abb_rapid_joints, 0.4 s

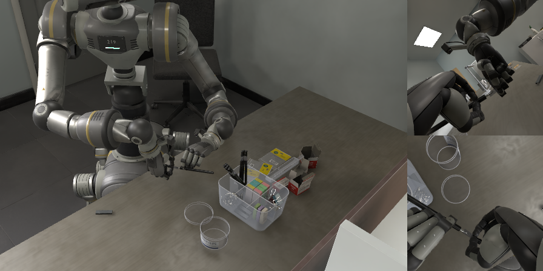R joints 78 -1 -77 81 -108 82 -75, 476 214 862, -65 50 -57, 57 -16 -80, 0, tips 15 31 89, 16 45 91, 6 37 53, -9 36 47, -18 35 42. L joints -6 26 19 120 94 -41 -61, 503 254 872, 58 -40 -71, -59 40 -70, 0, tips 15 -31 90, 16 -46 91, 5 -38 53, -9 -36 47, -18 -35 43. Torso joints 203. Camera 1443 305 1696, -81 0 -59, -1 100 2
T_ROB_R: MoveAbsJ [77.8,-0.6,-77.3,81.1,-107.6,81.7,-75.5], vmax, fine, tool0;
T_ROB_R: g_MoveTo 0.0;
T_ROB_R: Set_thumb [15.4,30.6,89.4];
T_ROB_R: Set_index [15.8,45.3,90.7];
T_ROB_R: Set_middle [5.6,37.4,52.9];
T_ROB_R: Set_ring [-8.8,35.9,46.7];
T_ROB_R: Set_little [-18.5,35.5,42.3];
T_ROB_L: MoveAbsJ [-6.2,25.5,18.9,120.4,93.6,-41.1,-61.3], vmax, fine, tool0;
T_ROB_L: g_MoveTo 0.0;
T_ROB_L: Set_thumb [14.8,-30.8,89.7];
T_ROB_L: Set_index [15.7,-45.5,90.9];
T_ROB_L: Set_middle [5.1,-37.6,53.0];
T_ROB_L: Set_ring [-8.7,-36.1,47.1];
T_ROB_L: Set_little [-18.3,-35.0,43.1];
Set_torso [203.1];

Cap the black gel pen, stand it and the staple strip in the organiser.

T_ROB_R: MoveAbsJ [78.0,-1.1,-77.2,80.3,-107.5,81.4,-76.6], vmax, fine, tool0;
T_ROB_R: g_MoveTo 0.6;
T_ROB_R: Set_thumb [17.2,39.7,85.2];
T_ROB_R: Set_index [17.9,36.5,85.6];
T_ROB_R: Set_middle [5.6,37.4,52.8];
T_ROB_R: Set_ring [-9.0,36.1,46.6];
T_ROB_R: Set_little [-18.1,35.5,42.2];
T_ROB_L: Set_thumb [16.3,-40.3,84.2];
T_ROB_L: Set_index [18.2,-35.8,83.4];
T_ROB_L: Set_ring [-9.0,-35.5,46.7];
T_ROB_L: Set_little [-17.7,-34.2,43.7];
